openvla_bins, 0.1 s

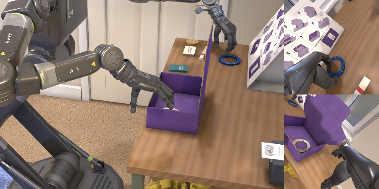R 26 34 1428, 11 85 52, 97 -19 11, 95, tips 15 -8 124, 21 102 126, 4 102 126, -13 102 121, -28 100 105. L 350 -204 2048, -2 86 51, -74 -35 57, 36, tips 15 -21 124, 24 -73 126, 6 -73 125, -10 -40 66, -21 -39 59. Base. Camera 1662, 2 -86 -50

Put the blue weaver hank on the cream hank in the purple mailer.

128 128 128 128 128 128 252 128 128 128 128 128 128 128 128 128 128 128 128 128 128 128 128 134 131 128 128 128 97 128 128 128 128 128 128 128 128 128 128 128 128 128 128 128 128 128 128
